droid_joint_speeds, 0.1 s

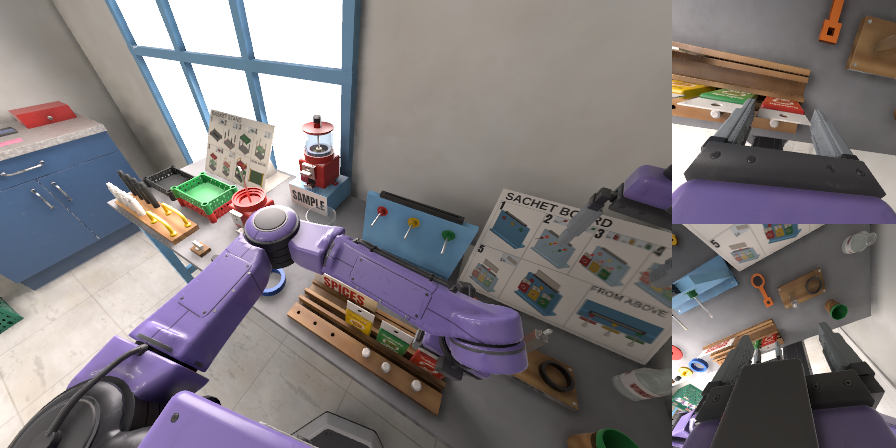R joints 156 52 48 97 82 126 -164, 451 -300 345, 0 0 -100, -46 -89 0, 94. L joints 92 -1 91 106 44 111 57, 330 -129 111, 20 -5 -98, -24 -97 0, 77. Torso joints 691. Base. Camera 129 25 607, 69 22 -69, 30 -95 0

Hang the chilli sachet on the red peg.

[0.00, 0.00, 0.00, 0.00, 0.00, 0.00, 0.00, 0.00, 0.00, 0.01, -0.01, 0.00, 0.01, -0.03, -0.07, 0.29, 0.000, 0.000, 0.000, 0.00]
